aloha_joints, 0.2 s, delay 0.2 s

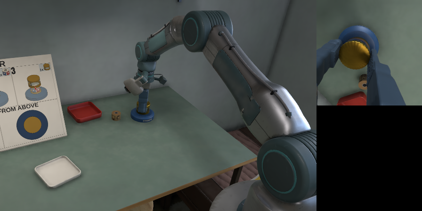R joints 8 63 61 0 56 -60, 736 -94 891, -1 0 -100, -79 61 1, 55. Torso joints 248. Base. Camera -185 537 1553, 69 -53 -50, -56 -82 11
[0.133, 1.103, 1.073, 0.000, 0.969, -1.042, 0.61, 0.248, 0.000, 0.000, 0.000]

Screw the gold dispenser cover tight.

[0.119, 1.137, 1.002, 0.004, 1.008, -0.465, 0.50, 0.248, 0.000, 0.000, 0.000]
